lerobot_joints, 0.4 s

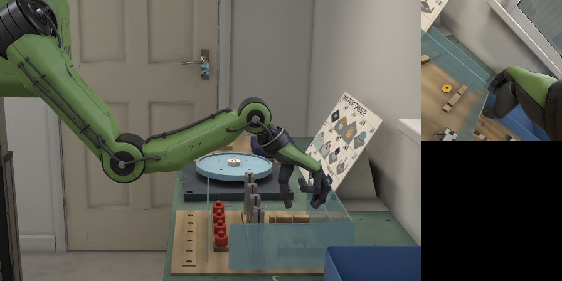R joints 34 2 82 -77 -6, 662 -180 165, 3 -9 -100, 100 7 3, 42, tips 15 18 125, 24 75 126, 6 75 126, -10 40 66. Torso joints 763. Base. Camera 447 -1366 627, 1 96 -27, 100 -1 1
{"j1.pos": 34.0, "j2.pos": 2.0, "j3.pos": 81.5, "j4.pos": -76.8, "j5.pos": -6.2, "grip.pos": 44, "thumb_x.pos": 14.9, "thumb_y.pos": 18.2, "thumb_z.pos": 124.7, "index_x.pos": 23.6, "index_y.pos": 75.1, "index_z.pos": 125.7, "middle_x.pos": 6.4, "middle_y.pos": 75.0, "middle_z.pos": 125.6, "ring_x.pos": -9.8, "ring_y.pos": 40.2, "ring_z.pos": 66.1, "t1.pos": 763.5, "forward.pos": 0.0, "left.pos": 0.0, "turn_left.pos": 0.0}

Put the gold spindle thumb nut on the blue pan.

{"j1.pos": 36.5, "j2.pos": -5.5, "j3.pos": 74.0, "j4.pos": -72.4, "j5.pos": -20.9, "grip.pos": 44, "thumb_x.pos": 15.0, "thumb_y.pos": 17.9, "thumb_z.pos": 124.7, "index_x.pos": 23.6, "index_y.pos": 75.1, "index_z.pos": 125.7, "middle_x.pos": 6.4, "middle_y.pos": 75.1, "middle_z.pos": 125.6, "ring_x.pos": -9.8, "ring_y.pos": 40.2, "ring_z.pos": 66.2, "t1.pos": 763.5, "forward.pos": 0.0, "left.pos": 0.0, "turn_left.pos": 0.0}
